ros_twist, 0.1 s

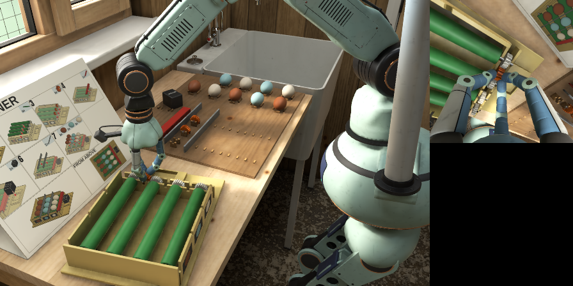R 456 311 64, 1 -2 -100, 18 -98 2, 8, tips 0 -18 148, 7 5 147, -7 5 147. Base. Camera -12 955 650, 34 -77 -55, -91 -41 0

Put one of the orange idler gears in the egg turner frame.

twist: {linear: {x: 0.000, y: 0.000, z: 0.000}, angular: {x: 0.00, y: 0.00, z: 0.00}}
gripper: {position: 0.012}
thumb: {thumb_x: 0.000, thumb_y: 0.000, thumb_z: 0.000}
index: {index_x: 0.000, index_y: 0.000, index_z: 0.000}
middle: {middle_x: 0.000, middle_y: 0.000, middle_z: 0.000}
cmd_vel: {linear: {x: 0.000, y: 0.000}, angular: {z: 0.00}}
